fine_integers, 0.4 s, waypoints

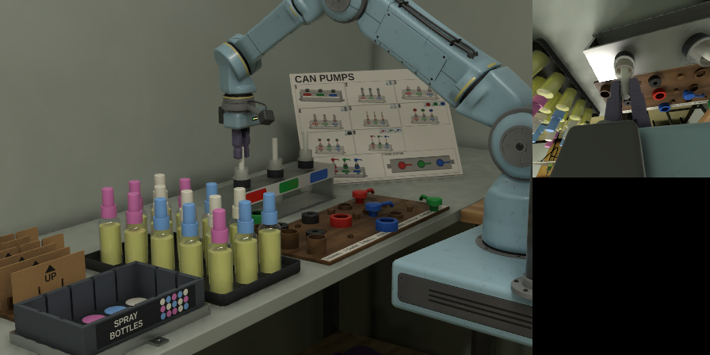R 689 40 937, 0 0 -100, 8 -100 0, 11. Base. Camera -595 1309 1298, 67 -71 -22, -73 -69 -2
68886,4014,93653,31383,1308,68,1082,0,0,0

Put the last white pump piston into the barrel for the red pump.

68892,4015,93653,31408,1298,-26,2582,2,8,0
